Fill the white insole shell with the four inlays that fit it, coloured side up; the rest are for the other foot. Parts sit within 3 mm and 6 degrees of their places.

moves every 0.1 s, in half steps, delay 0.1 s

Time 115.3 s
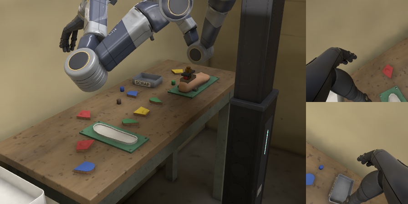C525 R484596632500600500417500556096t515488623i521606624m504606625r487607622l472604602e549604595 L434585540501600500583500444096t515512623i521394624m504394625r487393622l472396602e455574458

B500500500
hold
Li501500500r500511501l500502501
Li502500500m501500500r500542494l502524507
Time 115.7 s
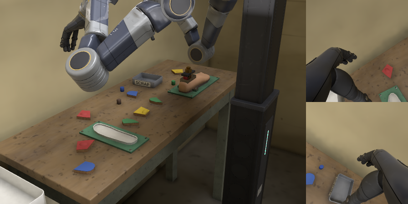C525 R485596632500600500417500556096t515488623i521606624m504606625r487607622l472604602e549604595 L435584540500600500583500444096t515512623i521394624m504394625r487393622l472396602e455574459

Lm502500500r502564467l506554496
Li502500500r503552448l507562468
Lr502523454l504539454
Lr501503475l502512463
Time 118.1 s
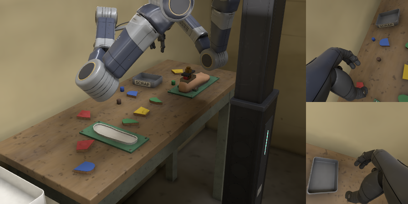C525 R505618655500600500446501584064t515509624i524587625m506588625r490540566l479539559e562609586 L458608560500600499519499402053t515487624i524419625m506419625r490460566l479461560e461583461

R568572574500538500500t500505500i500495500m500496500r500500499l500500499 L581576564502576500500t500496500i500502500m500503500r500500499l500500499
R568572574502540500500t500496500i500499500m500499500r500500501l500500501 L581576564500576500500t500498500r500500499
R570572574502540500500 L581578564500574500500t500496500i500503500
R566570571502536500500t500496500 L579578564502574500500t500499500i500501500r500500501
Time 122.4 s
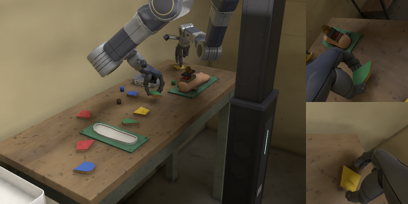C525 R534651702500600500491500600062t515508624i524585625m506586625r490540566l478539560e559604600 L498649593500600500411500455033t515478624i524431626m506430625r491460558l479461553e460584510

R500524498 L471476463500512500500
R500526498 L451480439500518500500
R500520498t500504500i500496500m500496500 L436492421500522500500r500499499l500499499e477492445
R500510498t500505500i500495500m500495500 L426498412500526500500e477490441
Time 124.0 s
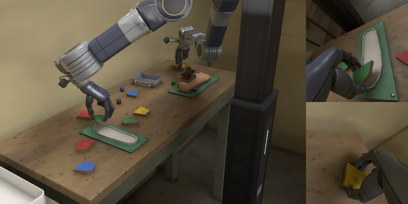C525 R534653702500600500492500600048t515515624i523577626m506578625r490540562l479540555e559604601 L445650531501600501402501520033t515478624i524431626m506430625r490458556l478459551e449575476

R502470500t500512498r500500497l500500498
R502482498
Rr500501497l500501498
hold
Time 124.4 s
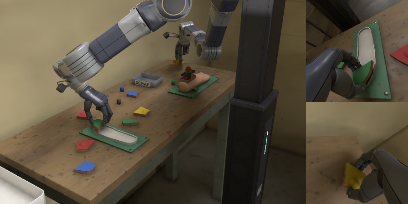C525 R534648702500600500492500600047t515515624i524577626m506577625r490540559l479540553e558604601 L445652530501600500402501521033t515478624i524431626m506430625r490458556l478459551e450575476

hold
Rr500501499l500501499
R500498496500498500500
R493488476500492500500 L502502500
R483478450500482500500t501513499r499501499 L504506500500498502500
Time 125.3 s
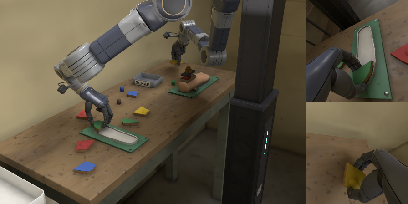C525 R528644686500600500471500596047t515515625i524577626m506578625r490542556l478542551e563608589 L445653531500600500402500520033t515478624i524431626m506430625r490458556l478459551e450576477

R455486379500452500500 Lt500497500i500502500m500501500l500499500
R455486381498454502500 L500502500t500501500i500499500m500499500r500501500l500501500
R455486379498454502500 Lt500502500i500498500m500498500r500501500l500501500
R455488379498452500500 Lt500503500i500496500m500496500
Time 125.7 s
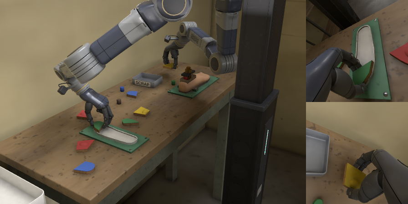C525 R519641660500600501441499580047t515515625i524577626m506578625r490542556l478542551e571610574 L445654531500600500402500520034t515479624i524430626m507430625r490458556l478458551e450576477

R455488379498452500500 L502498500t500504500i500496500m500495501
R455488381498454500500 L502492500t500505500i500493500m500491501r500501502l501501503
R455492381498454500500 L502476500500498500500t500502500m499490501r500501506
R455498381498454502500 L500462504500494500500m499492500r500501505l501501506
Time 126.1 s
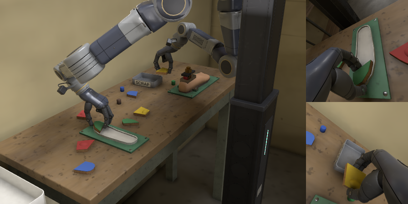C525 R509638634500600500416500555047t515515625i524577626m506578625r490542556l478542551e579609564 L445654531500600500402500520043t515483624i524425626m507426625r490459557l478460551e450576477

R457502381500454502500 L492460516500476500500m500499500e492486492
R457506381500454500500 L483466528500456500500t500503500i500497500m500499500r500500502l500501503e496492492
R455508381498454500500 L475480537500442500500t500510500i500491500m500493500r500500502l500500502e502502494
R455508381498454500500 L473494543500434500500r500500502l500500502e508510496
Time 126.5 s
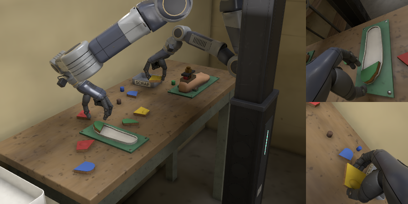C525 R499639608500600500403500523047t515515625i524577626m506578625r490542556l478542551e586608561 L443646534500600500400500502049t515484624i524421626m506420626r490460562l479461557e449574475

R457508381498454502500 L473500545500432500500r500500502e512514494
R457508383498454502500 L473498543500432502500r500500502e512516490
R457508381498454500500 L473498543500432502500r500500502e514516488
R457508381500454500500 L473498545502432502500e514516488
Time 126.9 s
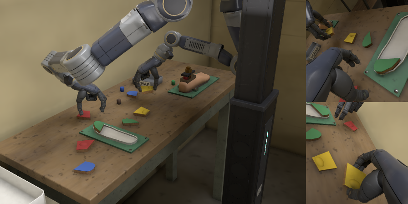C525 R489641582499600499401499488047t515515625i524577626m506578625r490542556l478542551e587608565 L436645543501600499411500454066t515494624i524413626m506412626r490460564l478461559e451576473

R455508381500454502500 L473500545502432502500e514514488
R455508383498454502500t502513498r500501500 L473500543500432500500
R457508383498454500500 L475502541500438500500
R457508381498454500500 L479510536502446502500
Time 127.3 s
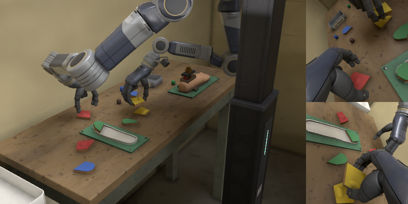C525 R480643556500600499411500454047t515515625i524577626m506577625r490542556l478542551e576610575 L430645553501600500446500416067t515494624i524413626m506412626r490460566l478461559e454579471

R455506381498454502500 L485524526502460502500
R455506383498456502500 L492532516500474502500
R460514395498460500500 L498522508500486500500
R466522411498466500500 L502506502500496500500
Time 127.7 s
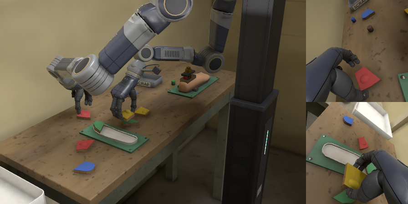C525 R470645530501600499432500427047t516515624i524577626m506578625r490543556l478542551e555608582 L425650559500600500475500403067t515494624i524413626m506412626r490460566l478461559e457583471

R477530437496476502500
R485532460496486502500
R494520484498494502500
R500504496
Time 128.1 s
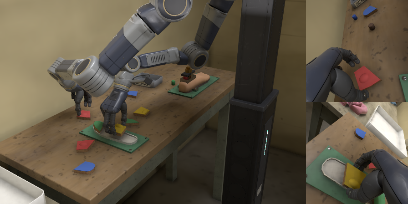C525 R464651514501600499448500415047t516515624i524577626m506578625r490543556l478542551e540603581 L425651559500600500477500403067t515494624i524413626m506412626r490460566l478461559e457584472

hold
hold
hold
hold
R502500502t500512499 L504498502
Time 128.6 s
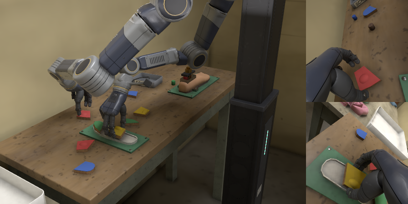C525 R464652514501600499448499414047t516515624i524577626m506578625r490543556l478542551e540603580 L425651559500600500477500403067t515494624i524413626m506412626r490460566l478461559e457584472

hold
hold
R504498502
hold
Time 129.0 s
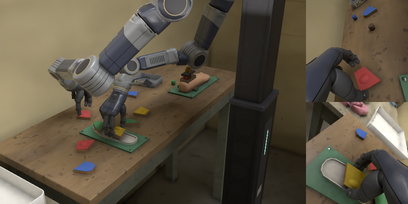C525 R464652514501600498448499414048t516515625i524577626m506577625r490543556l478542551e540603580 L425651559500600500477500403067t515494624i524413626m506412626r490460566l478461559e457584472

hold
R502500500500498500500 L502514502
R502500498 L502528502e500504512
R502504498 L504528502
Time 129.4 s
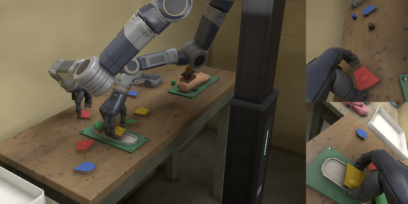C525 R464652514501600499449499414048t516515625i524577626m506577625r490543556l478542551e540603581 L425653560500600500477500403067t515494624i524413626m506412626r490460566l478461559e457584472

R502506500 L502520500t500496500i500502500m500504500
R502506500 L502512500t500495500i500503500m500505500
R504504500 L504506500m500505500
R504502500 Lt500495500i500503500m500505500
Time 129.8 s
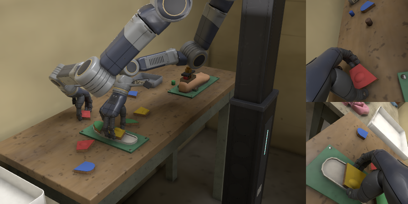C525 R464654514501600498449499414048t516515625i524577626m506577625r490543556l478542551e540603580 L425658560500600500477500403059t515490624i524415626m506417626r490460566l478461559e458585474

Lt500496500i500504500m500505500
Lt500496500m500505500
Lt500501500i500504500m501500500
Li500505500
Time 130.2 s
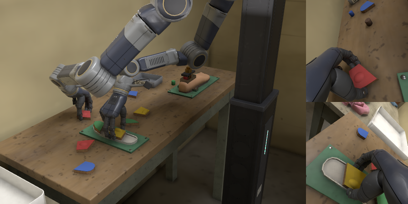C525 R464654514501600498449499414048t516515625i524577625m506577625r490543556l478542551e540603580 L425658560500600500477500403055t515489624i524419626m506419626r490460566l478461559e458585474

L502498500t500498500i500501500m500502500
L502492500t501492499i499501499m500504499r500500499l501500499
L502484500t501487499i499503499m500506499r500500497l501500497
L502472500t501487499i499505499m500506498
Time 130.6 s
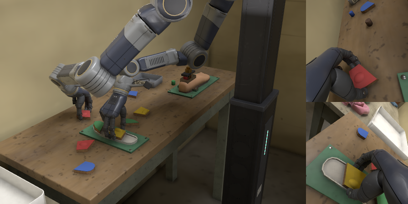C525 R464654514501600499449499414048t516514625i524577625m506577625r490543556l478542551e540603580 L425657560500600500477500403054t515488624i524419625m506420626r490460565l479461559e458585474

L504464500i500506500m500507499r500500497
L502464500t500488499r500500497l500500498
L502470500i500506500l500500498
Lr500500497l501499498
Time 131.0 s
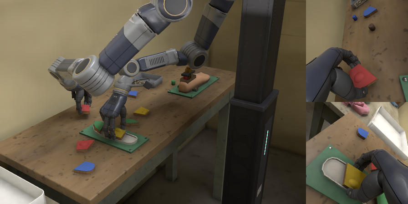C525 R464654514501600499449499414048t516514625i524577625m506577625r490543556l478542551e540603580 L425649560500600500477500403052t515487624i524420626m507420626r490460561l479461555e457583471

L504494500r500500497l501499498
hold
Rt499513498 Lr499499498l500500498
Rt499510499i499496499m500496499
R502500502t500503500i500499500m500499500
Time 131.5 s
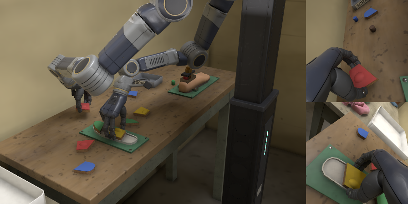C525 R464654514501600499449499414048t516515625i524577625m506577625r490543556l478542551e540603580 L425649560500600500477500403052t515487624i524420626m507420626r490460558l479460553e457583471

R502502500t500499500i500501500m500501500 Lr500499499l500499499
Rt501498500i500502500m500502500
R504500500t500497500i500503500m500503500
R504496502t500496500i500505500m500505500 Lr500499499l500499499
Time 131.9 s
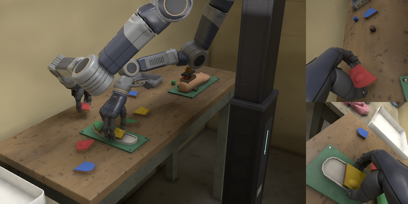C525 R464654514501600498449499414051t515513625i524578625m506579625r490543556l478542551e540603580 L425649560500600500477500403052t515487624i524420626m507420626r490459557l479459552e457583471

R502492502t500494500i500506500m500506500r500498503l501498502
R502474504500502500500t500496500i500505500r500499503l501497503
R502458510500508500500t500499500r500498507l501498506
R505460530500526500500
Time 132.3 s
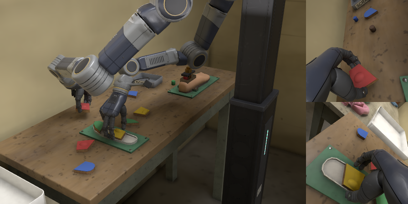C525 R464650514501600499448499415063t515507625i524585625m506585625r490541559l479539554e540603581 L425649560500600500477500403052t515487624i524420626m507420626r490458556l478458551e457583471

R509470554500546500500t500504500i500498500m500498500r500499506l500500505
R512482572500562500500
R512494578500568500500
R510500582500572500500t500503500i500498500m500498500
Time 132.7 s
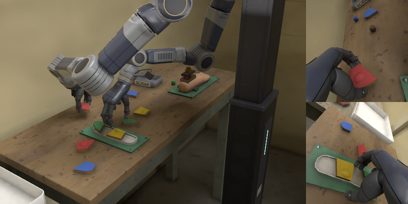C525 R465645525500600498425499434059t515510625i524584625m506584626r490540565l479539559e550607581 L425649560500600500477500403052t515487624i524420626m507420626r490458556l478458551e457583471

R510500582502572500500t500499500i499500500m500499500
R510500582502572500500t499500500i500499500
R510500582502572500500
R510500582502572500500 L502498502
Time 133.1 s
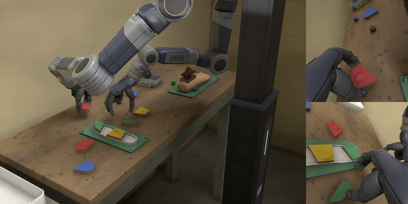C525 R467645545500600498401499489057t515511625i523583625m506583626r490540566l478539559e565610579 L425649560500600500477500403052t515487624i524420626m507420626r490458556l478458551e457583471

R510500582502572500500
R510500580502572500500
R510500580502572498500
R510500582502572498500
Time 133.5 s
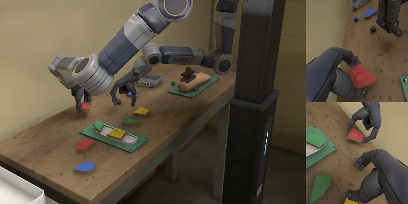C525 R468645560499600499407499536056t515511625i524582625m506583626r490540566l478539559e567610578 L425649560500600500477500403052t515487624i524420626m507420626r490458556l478458551e457583471

R510500582502572500500 L504496498500496500500
R510500582500572500500 L508486492500484500500e505496476
R510500580500572500500 L514478484500468502500e515500458
R510498580500572498500 L521482476500450502500e531510443
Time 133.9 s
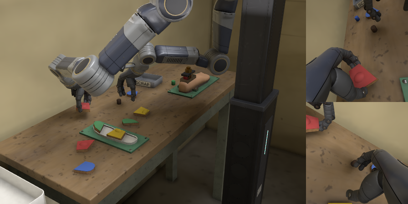C525 R470645581499600499445500583056t515511625i524582625m506583626r490540566l478539559e560609579 L426647559500600500485500401052t515487624i524420626m507420626r490458556l478458551e458583466

R510498580500572498500 L525492469500440500500
R510498582500570500500 L523494473500446500500
R510500582502570500500 L520496482500456500500
R510506576500566498500 L516498484500462500500
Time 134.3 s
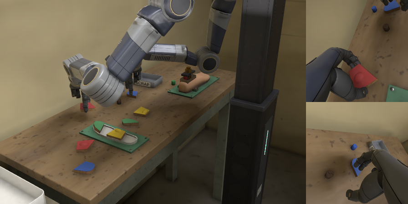C525 R472645598499600500495500600056t515511625i524582625m506583626r490540566l478539559e549607581 L430645553499600500524500403052t515487624i524420626m507420626r490458556l478458551e469588456

R507512566500558498500e452480519 L516500482500460500500
R507522548500542500500 L523502473498448500500
R507530530500526500500 L529500467498434500500
R506522512500512500500 L531498463500426500500
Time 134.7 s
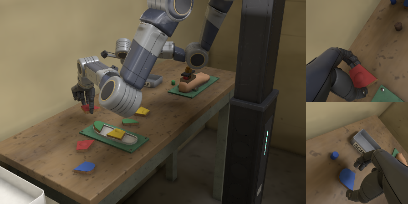C525 R472648610500600500531500595056t515511625i524582625m506583626r490540566l478539559e543604583 L434646549500600500551500414052t515487624i524420626m507420626r490458556l478458551e480595455

R504506504 L529498461500424500500e599542530
L527498463498424500500e548518513
L527500463496424500500e500500500
L529502461498426500500e488500504
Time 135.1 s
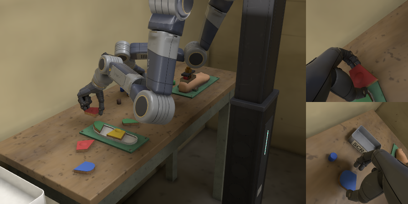C525 R473651612500600500536500593056t515511625i524582625m506583626r490540566l478539559e542604583 L440645541500600501589501455052t515487624i524420626m507420626r490458556l478458551e499603459

L529502461498426500500e496506518
L531502461498424500500e509514534
L531500461498424498500e515518542
L531502461496426498500
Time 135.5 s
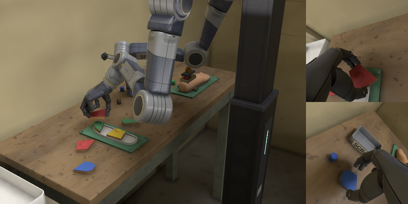C525 R473651612500600500536500593056t515511625i524582625m506583626r490540566l478539559e541604583 L445645533499600501600501510052t515487624i524420626m507420626r490458556l478458551e499604462

L531504461496426498500
L529506463498430498500
L527512467498440498500
L521522474498454498500
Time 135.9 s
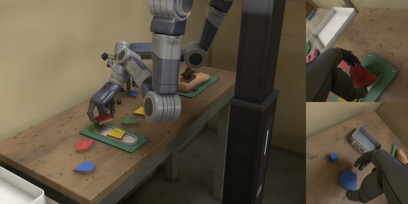C525 R473651612500600500536500593056t515511625i524582625m506583626r490540566l478539559e541604583 L452646525500600500576500565052t515487624i524420626m507420626r490458556l478458551e507609474

L516528482498468498500
L508520490498482500500
hold
hold
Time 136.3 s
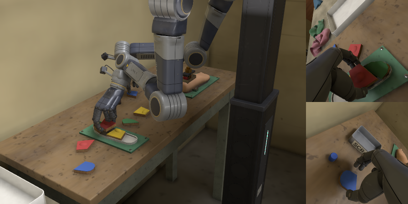C525 R473651612500600500536500593056t515511625i524582625m506583626r490540566l478539559e541604583 L454650522500600499561500579052t515487624i524420626m507420626r490458556l478458551e510609477

hold
R500514500 L504500498
R500528500 L502504498
R500528500 L502508498
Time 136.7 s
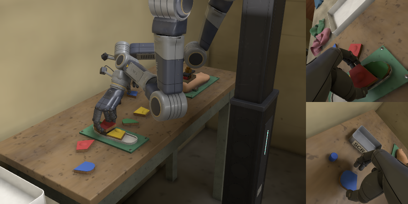C525 R473653612500600500536500593056t515511625i524582625m506583626r490540566l478539559e541604583 L454650522500600499561501579052t515487624i524420626m507420626r490458556l478458551e509609476

R502520500t500503500i500496500m500495500 L502512498
R502512500t500504500i500495500 L502512498
R502506500i500495500m500495500 L504512500
Rt500504500i500495500m500495500 L504510500
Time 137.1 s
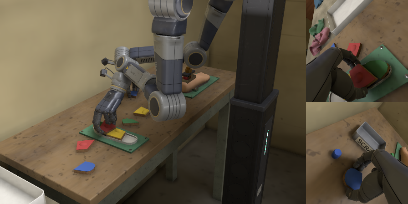C525 R473657612500600500536500593051t515513625i524579625m506579626r490540566l478539559e541604583 L454653521500600499561501579052t515487624i524420626m507421626r490458556l478458551e509609475

Rt500504500i500495500m500495500 L502506500
Rt500504500i500495500m500494500 L500504500
Rt500500499i500499500m500499500
Rt501505499i500498500m500498499 L502504500
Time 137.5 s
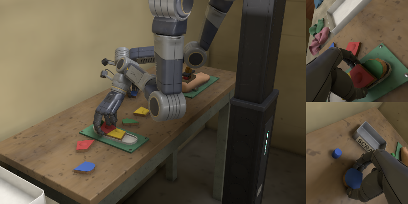C525 R473657612500600500536500593044t515515625i524574626m506574626r490540566l478539559e541604583 L454654521500600499561501579052t514488624i524420626m506421625r490458556l478458551e509609476

Rt501510498i499497499m500497498r500500497l501501498 L502504500502500498500
R502492498t501513498i499495499m500495498
R502484498r500500497l501500497 Lt502487499m499507499r499499500
R502474500t500512499i500494499m500493499r500500497l500500498
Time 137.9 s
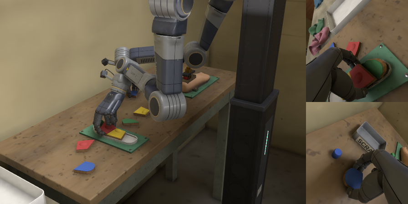C525 R473657612500600500536500593043t515516624i524574625m506575625r490540564l479540558e541604583 L454654521500600499561501579052t514488624i524420626m507421625r490458556l478458551e509609475

R502466500l500500498
R500464500r500500497l500500498
R502470500
R502484500r500501497l501501498
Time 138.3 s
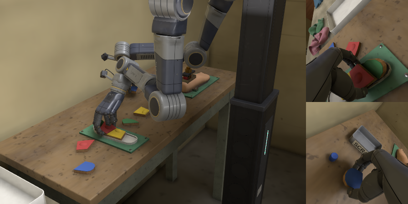C525 R473650612500600500536500593042t515516624i524574625m506574626r490540560l479540555e541603583 L454654521500600499561501579052t515488624i524420626m506421625r489457556l478458551e509609475

R502494498
Rr500501497l500501498
hold
hold
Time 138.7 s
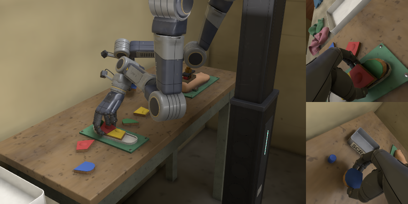C525 R473648612500600500536500593042t515516624i524574625m506574626r490541558l479541553e541603583 L454654521500600499561501579052t515488624i524420626m506421625r489457556l478458551e509609475

Rt501512498r500501499l500501498
R502500500 L502502500
L502496500
Rr499501499 L502490500
L502482498
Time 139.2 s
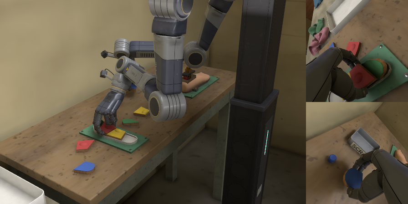C525 R473649612500600500536500593042t515517624i524574625m506574626r490542556l478542551e541604583 L454653522501600499561500579052t515487624i524420626m506421625r489457556l478458551e509609475

L502480498
L502486498
L504492500
hold
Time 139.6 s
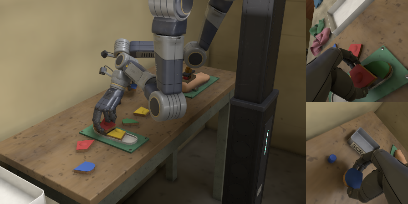C525 R473649612500600500536500593042t515517624i524574625m506574626r489543556l478542550e541604583 L454650521501600499561500579052t516487624i524420626m506421625r489457556l478458551e509609476

L502498500t500487499
hold
hold
L498500502494500488500
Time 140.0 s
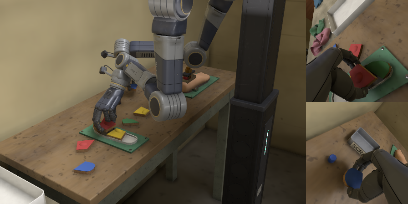C525 R473649612500600500536500593042t515517624i524574625m506574626r489543556l478542550e541604583 L454650522501600499561500579052t515487624i524420626m506421625r489457556l478458551e509609476

L496500502489502476500
L500502502489504474500
L500500502492504480500t499488499m500506499e546484601
L500500500494502488500
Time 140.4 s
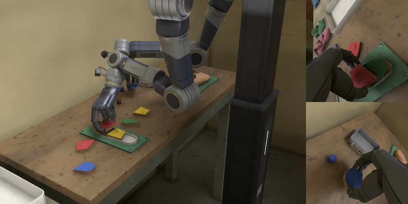C525 R473649612500600500536500593042t515517624i524574625m506574626r489543556l478542550e541604583 L454650522517598493562495578052t515487625i524420626m506421625r489457556l478458551e521610494

L500504498e513492530
L500508498500500502500e510496514
L502512498e510496510
L504514500e508496510
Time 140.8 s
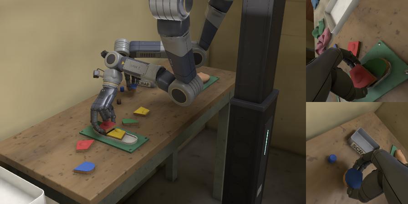C525 R473649612500600500536500593042t515517624i524574625m506574626r489543556l478542550e541603583 L453651522520598491563494578052t514487624i524420626m506421626r489457556l478458551e525608503

L502512500e506496512
L502510500e506496512
L502508498e506496512
hold
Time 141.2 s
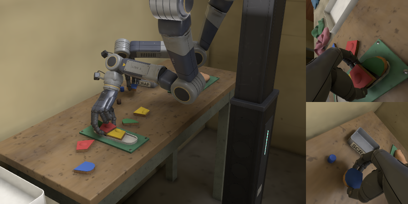C525 R473649612500600500536500593042t515517624i524574625m506574626r489543556l478542550e541603583 L454653522519598491562495578052t514488624i524420625m506421626r489457556l478458551e528606505

hold
L502502500
L502496500
L502488498t502487499
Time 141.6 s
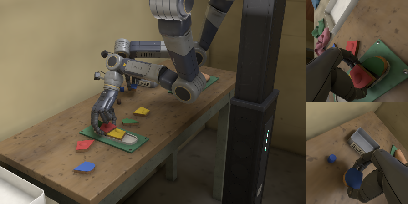C525 R473649612500600500536500593042t515517624i524574625m506574626r489543556l478542550e541603583 L454653522519598491563495578052t514488624i524420625m506421626r489457556l478458551e528606506

L502482498e506494518
L502482498e511490524
L502488500e508492522
L502494500
